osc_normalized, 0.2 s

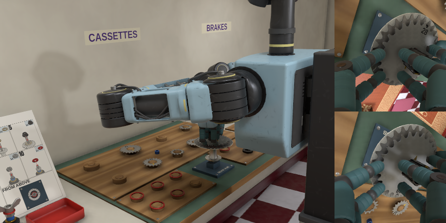R 360 -130 122, -18 35 -92, -39 83 40, 18, tips 18 -15 130, 19 18 131, -19 19 131, -19 -16 130. L 322 -48 122, 16 -35 -92, 40 -83 38, 17, tips 19 19 131, 19 -14 130, -19 -14 130, -19 18 131. Base. Camera -318 859 530, 65 -71 -27, -74 -67 -4

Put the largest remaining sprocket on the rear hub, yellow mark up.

[0.007, -0.014, 0.010, 0.000, 0.000, 0.000, 0.66, 0.002, -0.007, 0.000, 0.000, 0.000, 0.000, 0.000, 0.000, 0.000, 0.000, -0.014, 0.002, -0.001, 0.009, 0.017, 0.000, 0.000, 0.000, 0.73, 0.000, 0.000, 0.000, 0.000, -0.017, 0.002, 0.000, -0.019, 0.001, 0.000, 0.000, 0.000, 0.000, 0.000, 0.000]
